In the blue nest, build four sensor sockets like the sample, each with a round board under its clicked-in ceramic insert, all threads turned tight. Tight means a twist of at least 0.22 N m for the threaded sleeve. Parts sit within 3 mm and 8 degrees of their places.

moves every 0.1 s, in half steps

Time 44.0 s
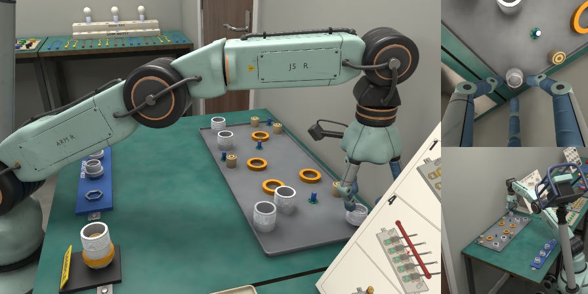C528 R562596378505600499581497559045t500469647i527515646m474515646e474552389

hold
hold
hold
R501508502501500502500
R499516503501500504500
R498522501
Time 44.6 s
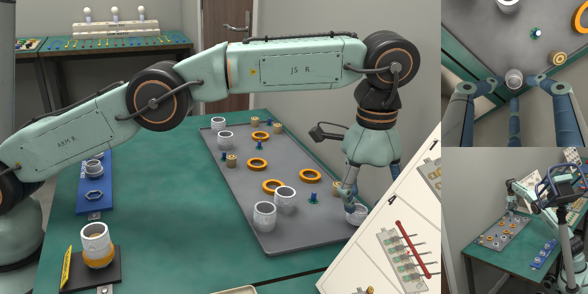C528 R562598379503600500581497559045t500469647i527515646m474515646e475553389

R498522501
R500518500
R500514500
R500508500
R500504500
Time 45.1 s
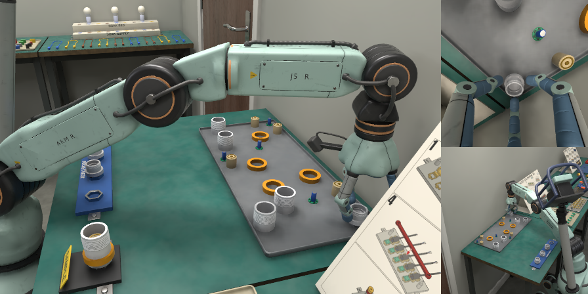C528 R562602379503600500581498559045t500469647i527515646m474515646e474551390

hold
hold
hold
Rt500505500i496498500m503498500
hold
Rt500505500i496498500m503498500
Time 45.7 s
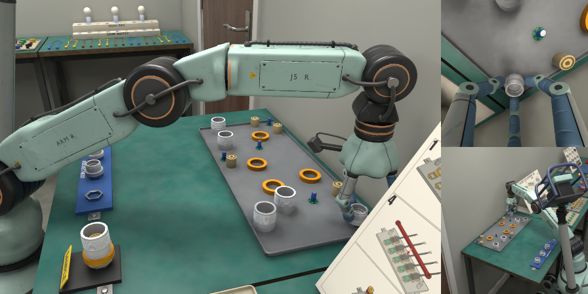C528 R562603379503600500581498559039t500474647i524514646m476514646e474551390

Rt500505500i496498500m503498500
Rt500505500i496498500m503498500
Rt500505500i496498500m503498500
Rt500505500i496498500m503498500
Rt500505500i496498500m503498500
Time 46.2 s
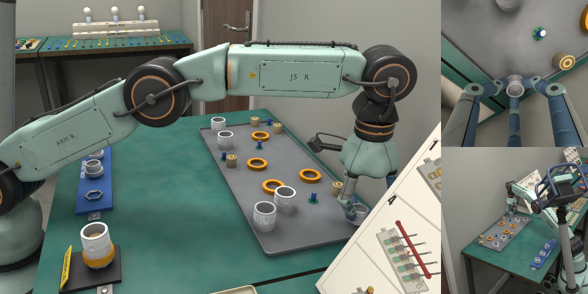C528 R562603379503600500581498559029t500480647i520512647m479512646e474551390

Rt500501500i500499500m500500501
Rt500505497i494496497m506497497
Rt500510495i487492493m513493494
Rt500513493i483490491m517490491
R500496500t500512494m516491492
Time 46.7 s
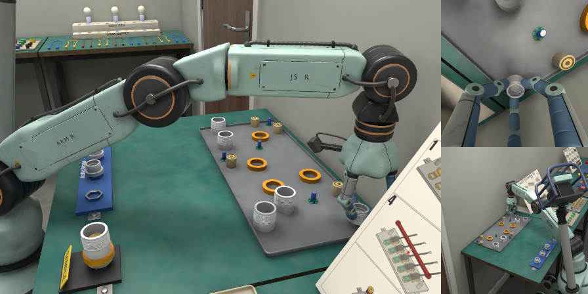C528 R562603379503600500581498559026t500482646i518511646m480511646e474551390

R500490500
R498480501t500511495
R496464501500498500500
R479456506500496500500
R449462513500494500500
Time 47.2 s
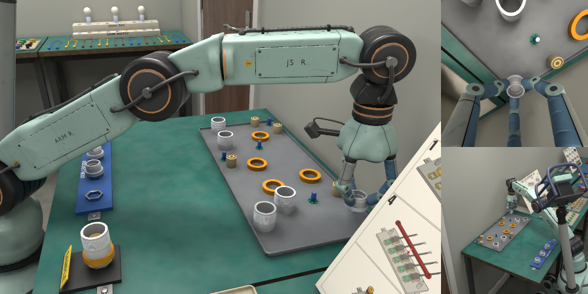C528 R558595380503600500580498560025t500482646i518511646m480511646e473549390

R424466520500494500500
R408476522501494502500
R401484522501494502500
R400488523500494500500
R399490521499494503500
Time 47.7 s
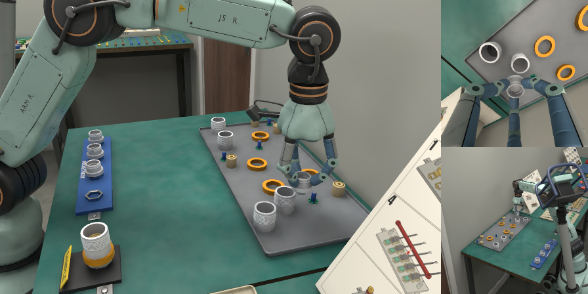C528 R533589386504600500576497565025t500482646i518511646m480511646e447521397

R400494518499494503500
R400496518501494502500
R398496519501494502500
R398498517501494502500
R399500517501494502500m517493492
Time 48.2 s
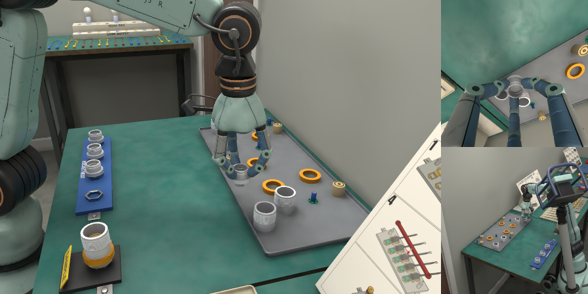C528 R505588391504600501572497569025t500482646i518511646m480511646e421508402

R399500517501494502500
R399502517499494503500
R399502515499494503500
R400502512501494502500
R400504512501494502500
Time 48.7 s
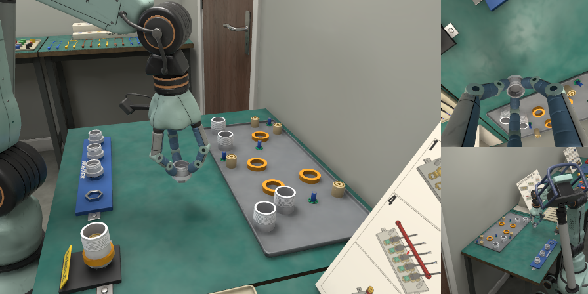C528 R477589395504600501568497573025t500482646i519511646m481512646e394504405

R400506512501494502500
R401506510501494502500
R400508508501494502500
R400510508501494502500
R407510507501494502500i483492492m516491492
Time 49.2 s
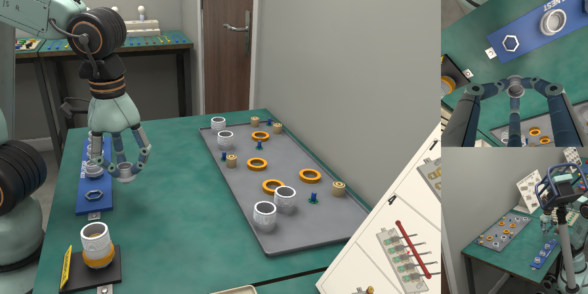C528 R449592397504600501563497577025t500482646i519511646m481512646e366508408

R421512506499494503500
R437514502499494503500
R453512501501494502500
R468512501501494502500
R481512501500494500500
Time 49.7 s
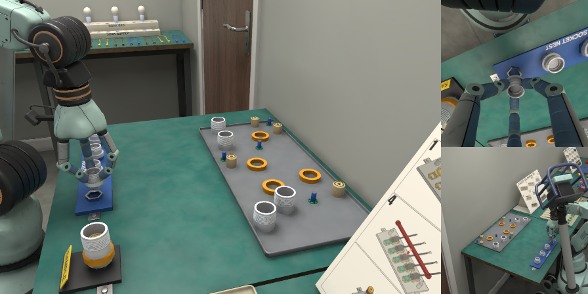C528 R435596398503600501559497581025t500482646i518511646m480511646e350515411

R494510500500496500500
R498506501501498502500
R500502500501498502500
R500502500
hold
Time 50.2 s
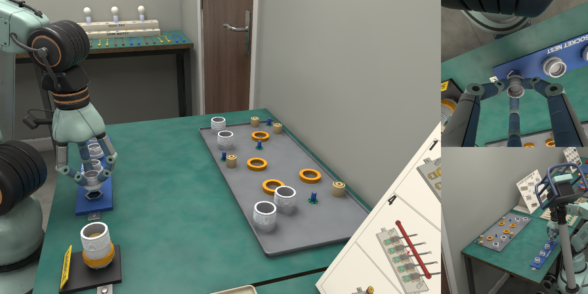C528 R434597398503600501557497582025t500482646i518511646m480511646e349516411

hold
Rt500510496i484491492m517493492
hold
hold
R497504499501500497500
R495508498
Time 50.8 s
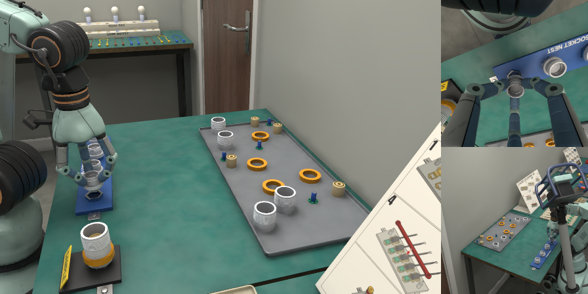C528 R434597398503600502557497582025t500482646i518511646m481511646e349516412

R496514500
R500516500
R502512499
R500510500
R499508498
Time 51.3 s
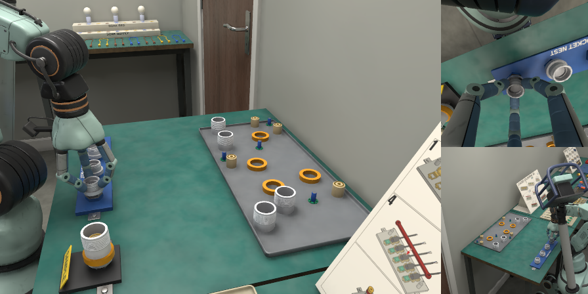C528 R434601398504600502557496582025t500482646i518511646m481511646e349516412

R500506500
R501506502
R500506500
hold
hold
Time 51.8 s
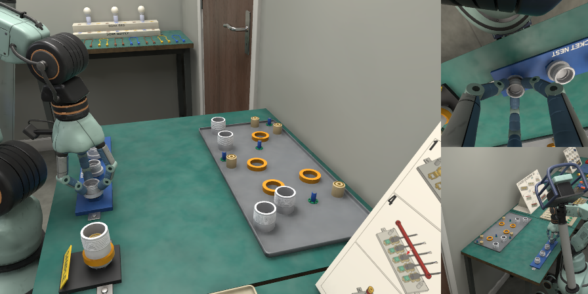C528 R434602398504600502557496582025t500482646i519510646m481511645e350516412

Rt500508496i487494494m512494494
R500498500t500503499i495498498m504498498
R500496500t500499500i501500500m499501500
R500494500t500497500i503501500m498502500
R500488500t500495500i504502500m496502500
R503478501t500480500i515509500m485509500
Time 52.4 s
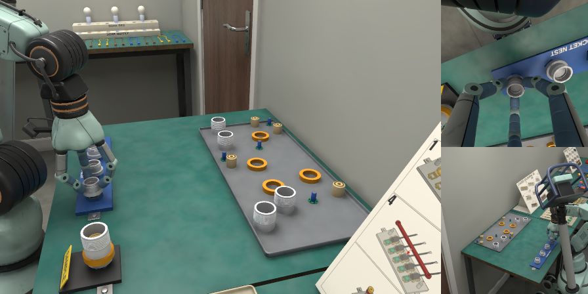C528 R434600398504600502557496582032t500478646i521512646m479513646e349516412

R515468511t500483500i513508500m486507501
R532462522i509506500m491505501
R553468540
R572476556499498503500
R582484563
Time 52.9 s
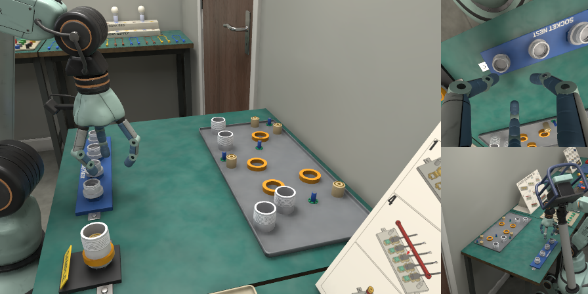C528 R445591406503600501557497582061t500461646i533519646m466520647e360510395

R584490564
R582494565
R584496564
R586496564502500499500
R584498564
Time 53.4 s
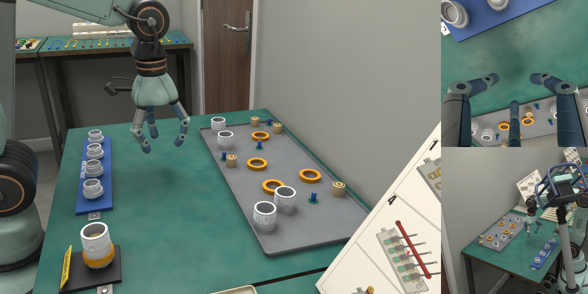C528 R468589424502600501557498582061t500461646i533519646m466520647e389504392

R584500564500498500500
R585500562
R585502562
R583504563
R585504562502500499500
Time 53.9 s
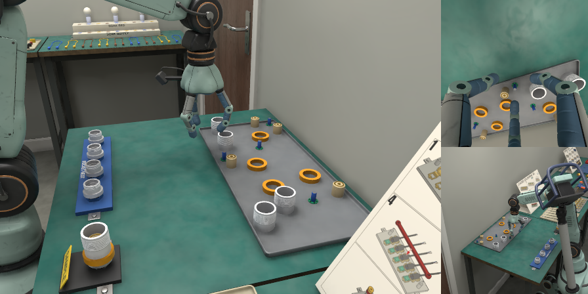C528 R491589442501600500556499583061t500461646i533519646m466520647e416507403

R586506564
R585508562
R585508560500498500500
R579510558
R574514555
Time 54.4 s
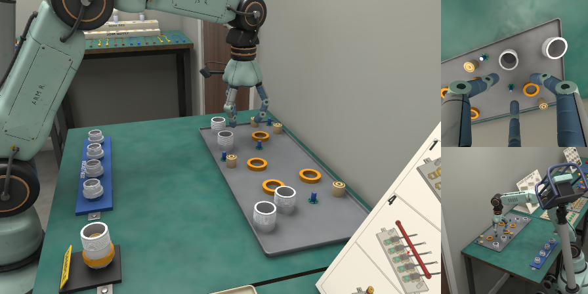C528 R515591459500600500555500583061t500461646i533519646m466520647e440519417

R562514545
R548514535
R533512524
R521512516500498500500
R511512507
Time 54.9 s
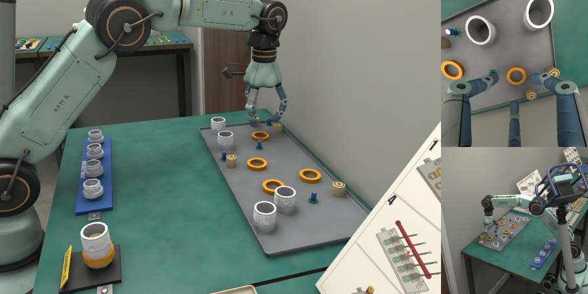C528 R526595468500600500555500584061t500461646i533519646m466520647e451530425

R503510503
R500504500
R500502500
hold
hold
hold
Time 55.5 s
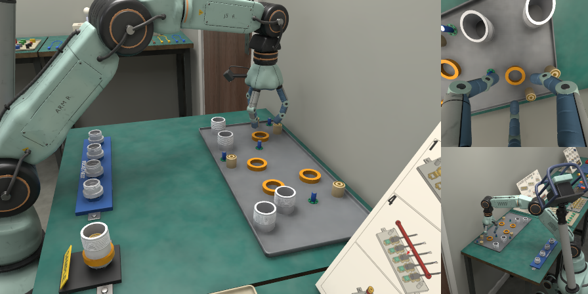C528 R527596469500600500554500584061t500461646i533519646m466520647e452530425

R498508501
R499518503
R499528503
R500532500
R500532500
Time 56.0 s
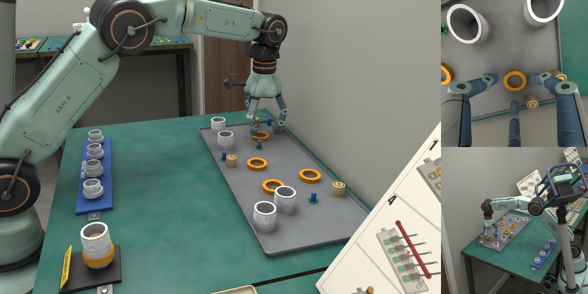C528 R527602469500600500554500584061t500461646i533519646m466520647e452530425

R500532500
R500524500
R500516500
R500510500
R500506500
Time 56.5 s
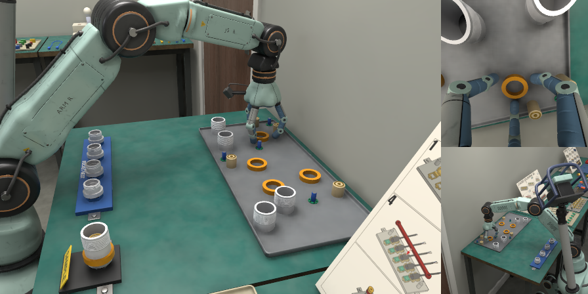C528 R527608469500600500554500584061t500461646i533519646m466520647e453531426

hold
hold
Rt500505500i496498500m505497500
hold
Ri496498500
Rt500504500i496497500m505497500
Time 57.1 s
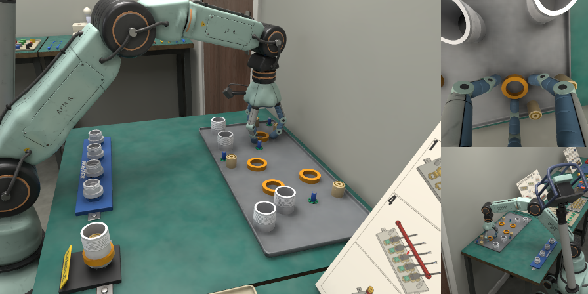C528 R527608469500600500554500584052t500466646i529517646m471517647e453531426

Rt500504500m505497500
Rt500504500i496498500
Rt500504500i496498500m505497500
Rt500504500i496498500m505497500
Rt500501500i499499500m502499499
R500502500t500504499i494496498m507496497
Rt500508497i488493496m512493495
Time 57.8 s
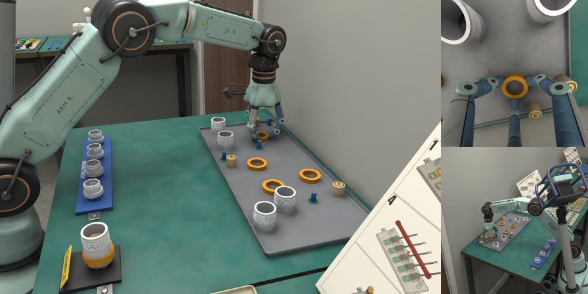C528 R527608469500600500554500584042t500471647i526515647m476514647e453531426

Rt500511496i486492494m514492494
R500500500
R500494500
R497486499
R493472498500498500500i487493495
R482460498
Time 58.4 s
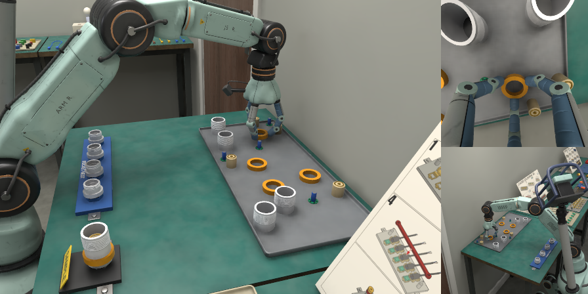C528 R526605469500600500554500584040t500472646i525514646m476514646e452530425

R458456497500496500500
R431458494500494500500
R413464490500492500500
R404472489499492503500
R400476489499494503500
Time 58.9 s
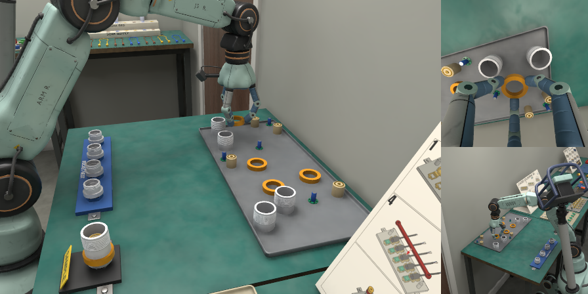C528 R507595467500600500549500587040t500472646i525514646m476514646e437517418

R400480489500494500500
R398484489500494500500
R398488489499494503500
R400490489499492503500
R398492489501492502500
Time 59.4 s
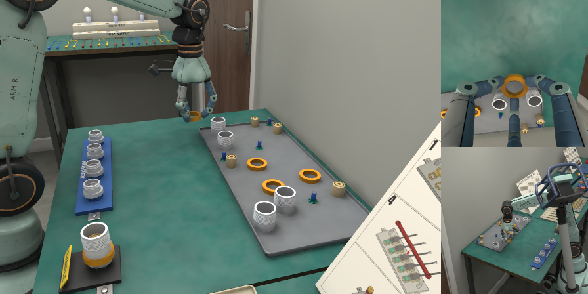C528 R479591464501600500543500590040t500472646i525514646m476514646e418507405

R398494489501494502500
R396494490499494503500
R395496488499494503500
R397500488501494502500
R398502489501492502500
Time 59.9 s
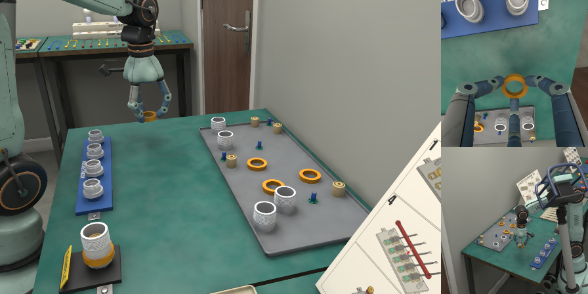C528 R453590461501600500539499592040t500472646i525514646m476514646e406505389

R398502491499492503500
R402504490499494503500
R411506491499494503500
R425508494499494503500
R443510496501494502500
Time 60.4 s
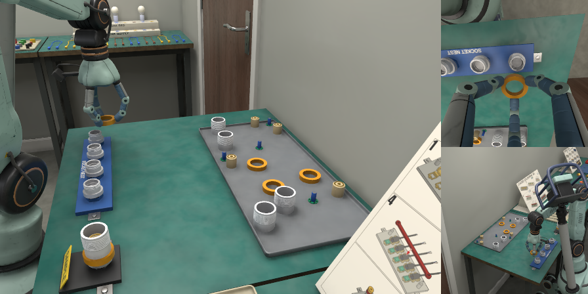C528 R425591458501600500532500595040t500472646i525514646m476514646e408507376

R460512496501494502500
R473512497501494502500
R487510500499494503500
R496508500499496503500
R498506501
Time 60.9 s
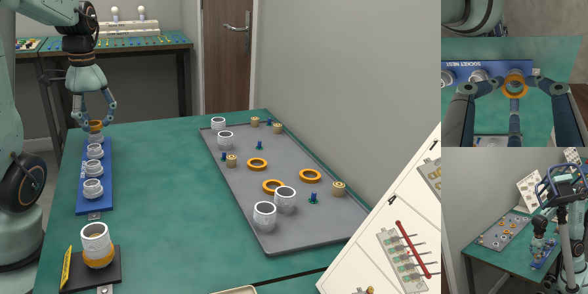C528 R419594457500600500527500596040t500472646i525514646m476514646e410508374

R500502500500498500500
hold
hold
R501504502
R501510504501500502500
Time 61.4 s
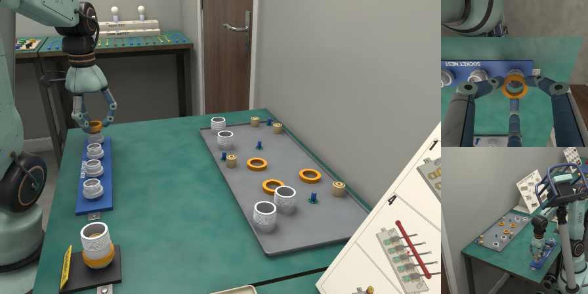C528 R419595457500600500526500597040t500472646i525514646m476514646e410508375

R501520504
R501526502
R500522500
R499516498
R500512500
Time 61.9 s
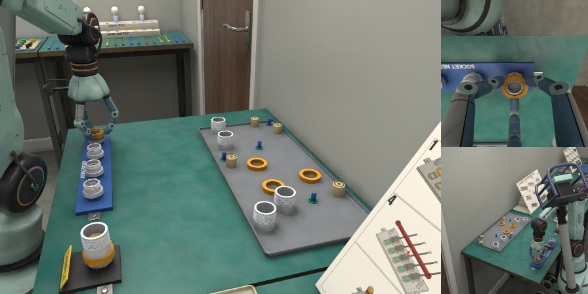C528 R419601458499600500526500597040t500472646i525514646m476514646e410507377

R500510500
R500508500
R500506500
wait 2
R500500500t500507498i491496497m508495497
Rt500502499i498499499m502499499
